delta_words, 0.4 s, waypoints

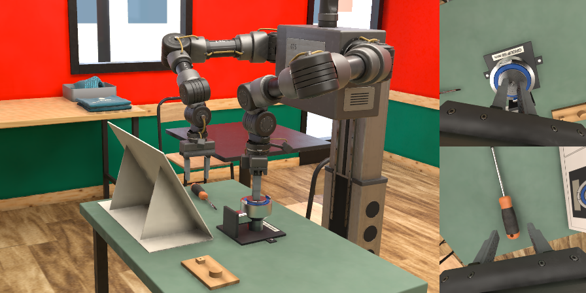R -64 574 1826, 0 100 0, -92 0 -39, 56. L 115 529 1523, 0 100 0, 0 0 -100, 18. Base. Camera 642, 1 25 97, 100 -2 0

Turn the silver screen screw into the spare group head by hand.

R away 1 L right 0 ccw 7 close 18 B500500500
